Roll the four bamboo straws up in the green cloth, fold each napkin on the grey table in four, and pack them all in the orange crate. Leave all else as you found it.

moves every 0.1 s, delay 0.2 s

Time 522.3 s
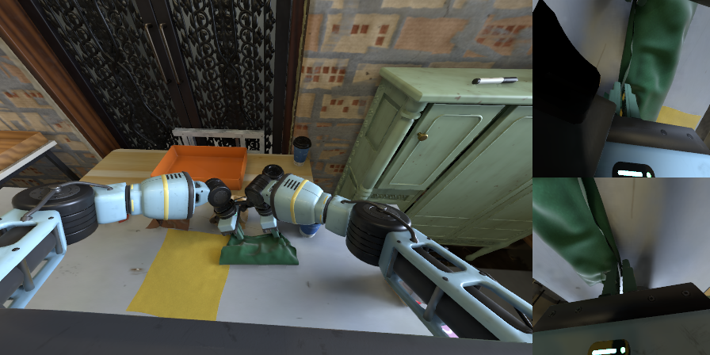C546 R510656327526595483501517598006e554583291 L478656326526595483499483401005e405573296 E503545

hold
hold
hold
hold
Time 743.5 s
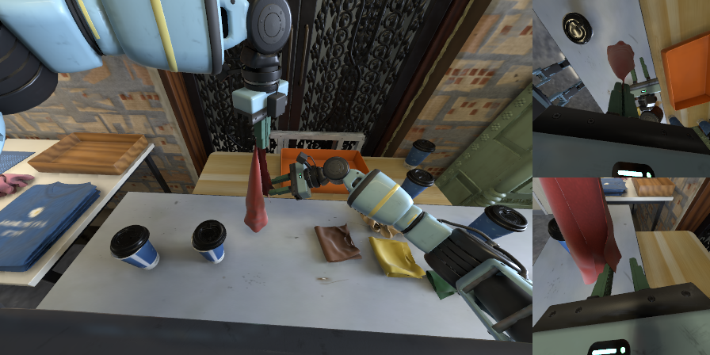C546 R503616347412546511501478598030e596591279 L499562336500600500563500578002e433509297 E503545

hold
R500500500500500500492
hold
R500500500500500500494
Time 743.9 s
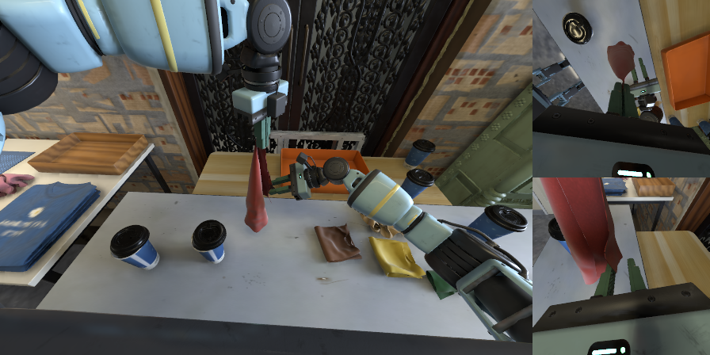C546 R503616347412546511501478598016e596591278 L499562336500600500563500578002e433509297 E503545

R500500499
R500500499500500500492
hold
hold
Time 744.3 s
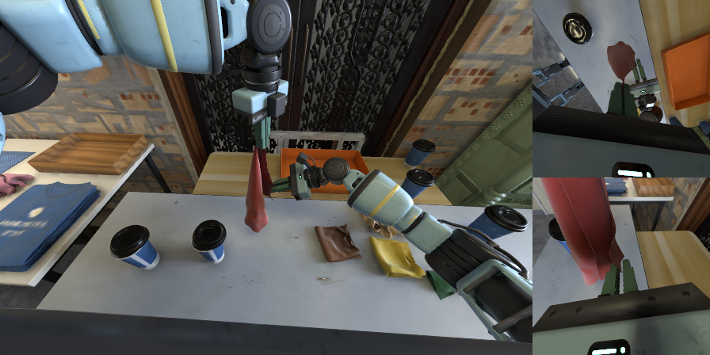C546 R503616347412546511500478598002e597591278 L499562336500600500563500578002e433509297 E503545

hold
hold
hold
R503497500499500497500 L498503502500508500500
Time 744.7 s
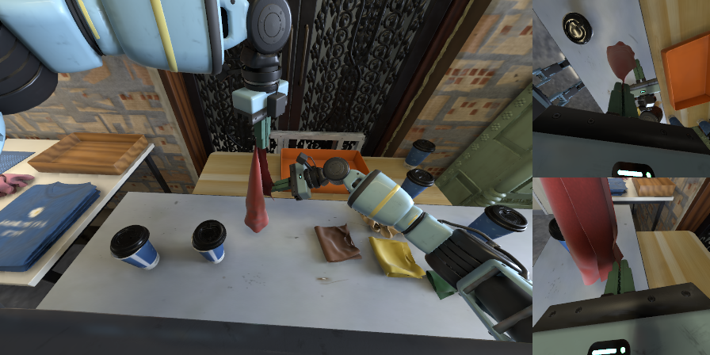C546 R503616347412546511501478598002e597591278 L499562336500600500563500578002e433509297 E503545

R507495500498501493500 L497506504500515500500
R509494501498501492500e508482506 L496508505500518500500
R508494501498501492500 L496508505500519500500
R508493501498501492500 L495508505500519500500
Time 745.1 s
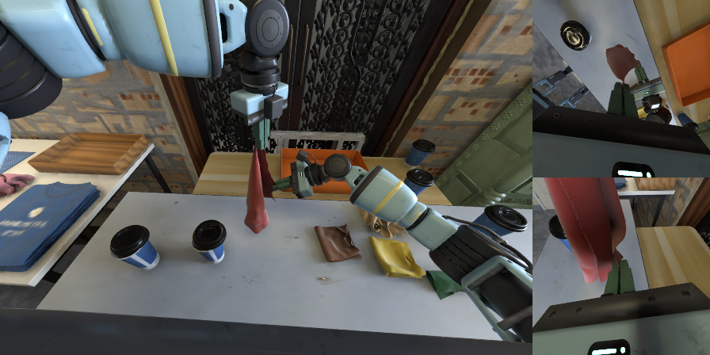C546 R505614347415552511500480598002e598588279 L499564337500600500573500568002e432510297 E503545

R509494501499501492500 L495508505500518500500
R509494501499501492500 L496507505500518500500e498505503
R508494501498501492500 L496508504500519500500e499504503
R508494501498501492500 L496507504500519500500
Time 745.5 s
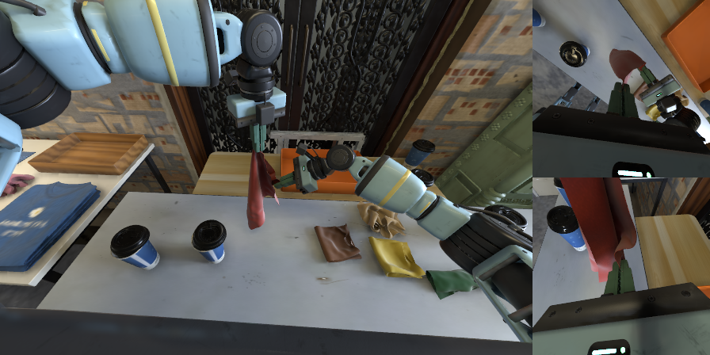C546 R509612348422561511500482598002e601582282 L497568339500600500589500545002e430514299 E503545

R508495500498501492500 L495509505500518500500
R508492501498501492500 L496507505500518500500
R508494501498501492500 L496507504500519500500
R508494501498501492500 L496507505500519500500
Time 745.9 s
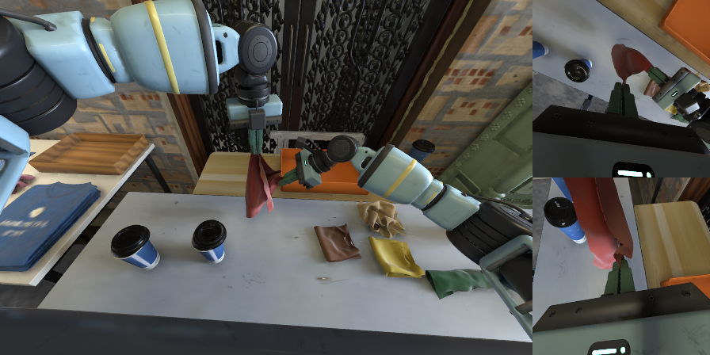C546 R512610348430571510499485599002e601576284 L495571341500600500598500518002e429517300 E503545

R508494501498501492500 L496508505500518500500
R508494501498501492500 L496508505500518501500
R508494500498501492500 L496507504500518501500e498505501
R508494500498501492500 L496507504500519500500e498503501
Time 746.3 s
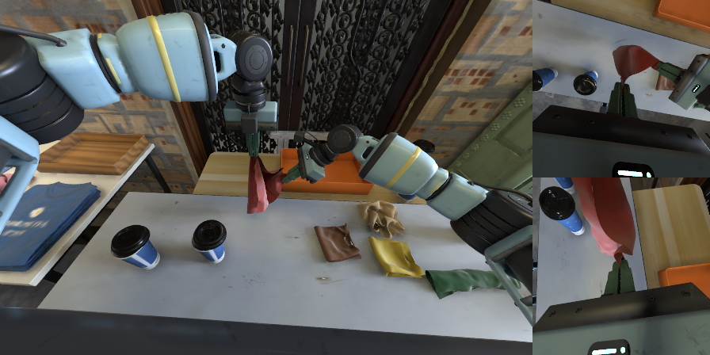C546 R516607349439579510499488599002e601571286 L493575343500600500600500490002e428521302 E503545

R508494501498501492500 L496507504500519500500
R508493501499501492500 L496508505500518500500
R508493501499501492500 L496507505500518500500
R509495501498501492500 L495508505500519500500
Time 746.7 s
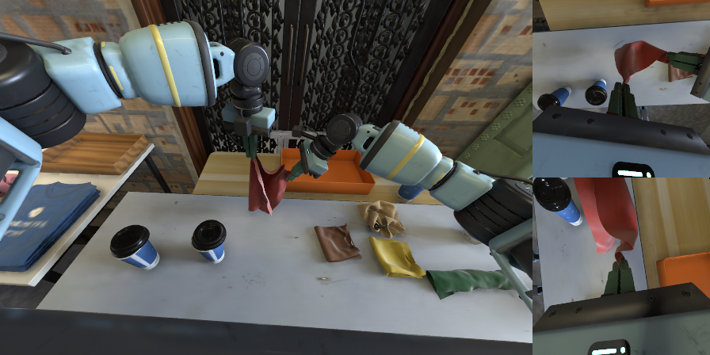C546 R519604349449586508500490600002e600565288 L491577345500600500593500463002e427522302 E503545

R509494501498502492500 L496508505500519500500
R508494501498501492500 L496507505500518500500
R507494501498501492500 L496508504500518500500e499503501
R508494501498501492500e495486504 L495508504500518500500
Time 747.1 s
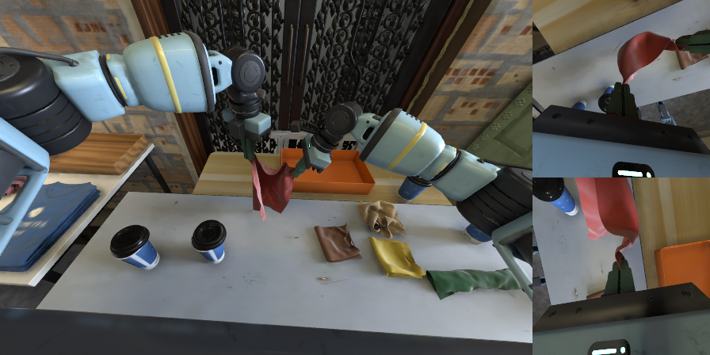C546 R523601349460591508501492600002e599560289 L489581347500600500579500438002e426526303 E503545

R509494501498501492500e496486503 L496507505500519500500
R508494500498501492500 L496507505500519500500
R508494500498501492500 L496507504500518500500
R508494501498502492500 L496508504500518500500
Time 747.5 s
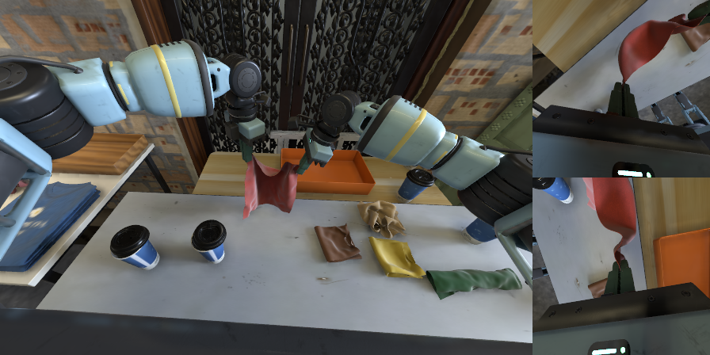C546 R527599349471596505502495600002e597555291 L488584349500600500559500419002e425528303 E503545

R508494501498502492500 L496508505500519500500
R508494501498501492500 L496508505500519500500
R509494501498501492500 L495507505500518500500
R508494501498501492500 L496507505500518500500
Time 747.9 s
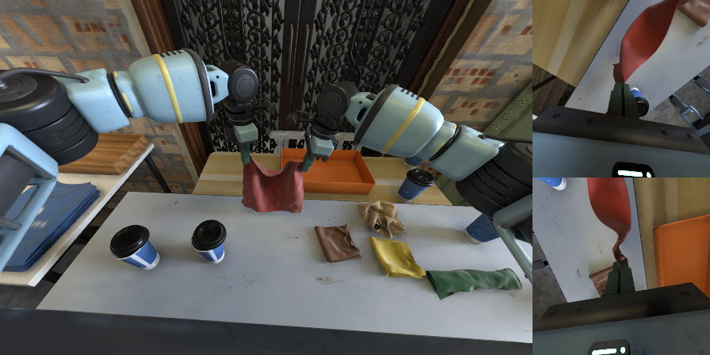C546 R530596350483598503504497600002e594551293 L486587351500600500534500406002e425531304 E503545

R508494501498501492500 L496507505500518500500
R508494500498501492500 L496508504500519500500e500504501
R508495500499501493500 L496507504500517500500e499502500
R505497500499501496500 L497504503500510500500
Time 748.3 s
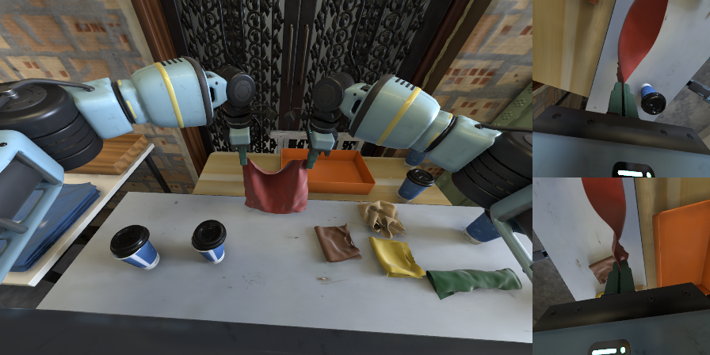C546 R534594350493600501505499600002e590547294 L484590353500600500510500401002e424534304 E503545

L499502501500504500500
hold
hold
hold
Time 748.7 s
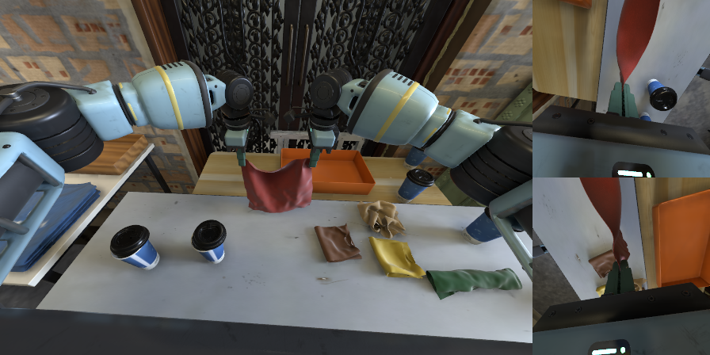C546 R536593350500600500506500600002e589545295 L483592354500600500493500400002e424535305 E503545

hold
hold
hold
hold
